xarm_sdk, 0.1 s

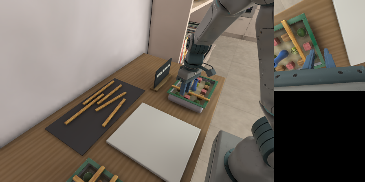R 352 -224 102, 0 0 -100, 35 94 0, 24. Base. Camera 278 387 537, 37 -70 -62, -87 -49 4
arm.set_servo_cartesian([351.7, -224.2, 101.9, -179.7, 0.1, 159.3])
arm.set_gripper_position(187)
base.move(0.0, 0.0, 0.0)

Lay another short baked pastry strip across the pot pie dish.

arm.set_servo_cartesian([387.6, -188.4, 94.8, -179.7, 0.1, 149.8])
